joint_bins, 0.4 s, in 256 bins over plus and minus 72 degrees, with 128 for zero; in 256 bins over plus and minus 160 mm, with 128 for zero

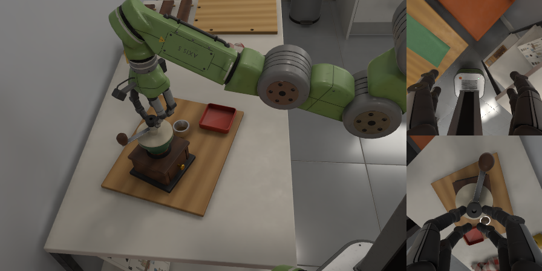R joints 51 18 74 22 116 153 143, 405 -595 207, 0 0 -100, 21 -98 0, 26, tips 19 -21 147, 18 21 147, -18 12 147, -18 -12 147. L joints -30 9 75 25 126 140 -113, 512 -57 146, 0 0 -100, 0 -100 0, 126, tips 18 74 147, 18 -74 147, -18 -74 147, -18 74 147. Torso joints 755. Base. Camera 644 -6 832, -35 -56 -76, -80 59 -7

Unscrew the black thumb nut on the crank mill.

128 128 128 128 128 128 130 3 128 137 124 128 114 122 128 113 121 128 142 121 128 128 128 128 128 128 128 255 128 128 128 128 128 128 128 128 128 128 128 128 129 128 128 128
